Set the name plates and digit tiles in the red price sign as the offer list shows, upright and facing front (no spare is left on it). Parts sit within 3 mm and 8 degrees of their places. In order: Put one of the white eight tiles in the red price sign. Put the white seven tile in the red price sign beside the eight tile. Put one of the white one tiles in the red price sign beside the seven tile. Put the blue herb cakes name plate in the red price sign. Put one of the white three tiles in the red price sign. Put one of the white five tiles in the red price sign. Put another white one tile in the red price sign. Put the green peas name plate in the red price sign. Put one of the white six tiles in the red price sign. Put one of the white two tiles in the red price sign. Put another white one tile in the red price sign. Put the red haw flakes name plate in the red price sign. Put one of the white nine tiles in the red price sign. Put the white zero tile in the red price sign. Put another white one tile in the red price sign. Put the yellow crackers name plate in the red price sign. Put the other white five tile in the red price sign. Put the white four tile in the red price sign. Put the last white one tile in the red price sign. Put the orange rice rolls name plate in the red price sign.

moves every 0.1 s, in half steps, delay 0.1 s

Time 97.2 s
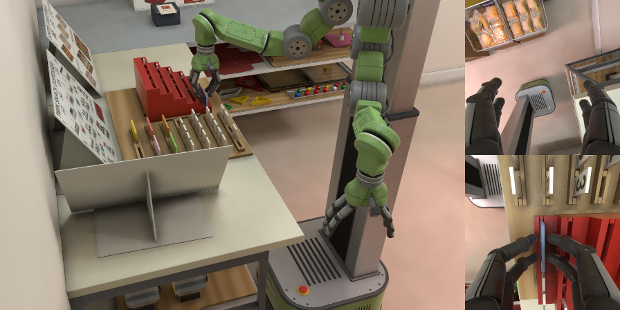C536 R476733659495600496406494467016t519484647i518516647m482516647r482484647e554686661 L578725481500600500400500500126t518574647i518426647m482426647r482574647e591679555

R490464459502500498500
R483472434502500496500
R478482415505500494500
R477494409
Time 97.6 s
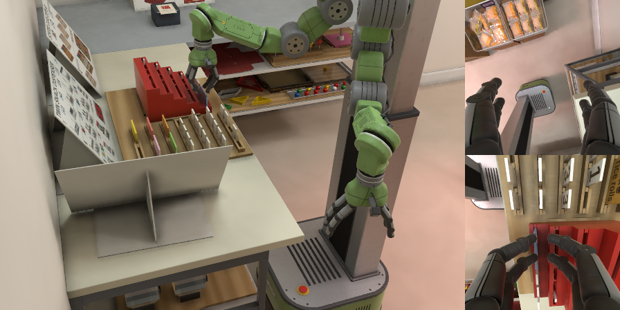C536 R474726651496600497406495467016t519484647i518516647m482516647r482484647e550684660 L579725481500600500400500500126t518574647i518426647m482426647r482574647e591679555

R479508411502500496500
R485524426
R489538449500502498500
R495544473
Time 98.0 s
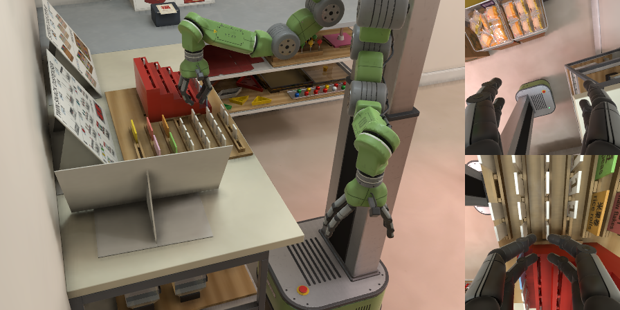C536 R469728633499600500405499467016t519484647i518516647m482516647r482484647e541683655 L578725481500600500400500500126t518574647i518426647m482426647r482574647e591679555

R499544490
R502536500
R502524502
R502514502
